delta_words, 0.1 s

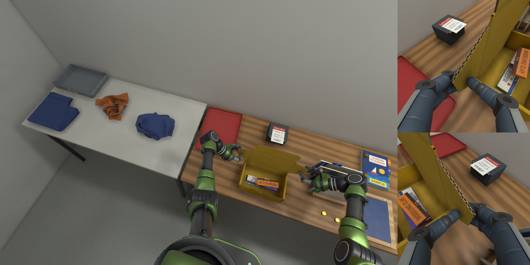R 545 1057 349, -36 65 67, 81 -14 57, 6, tips 0 -14 146, 12 7 147, -12 12 147. L 219 1058 462, 70 65 29, 27 14 -95, 5, tips 0 12 146, 12 -7 147, -12 -13 148. Base. Camera 1228, -1 87 49, 100 1 0

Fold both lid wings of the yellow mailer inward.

R right 0 close 6t500510497i500496498m500493498 L right 0 close 5t500485493i500508495m500514494 B500500500
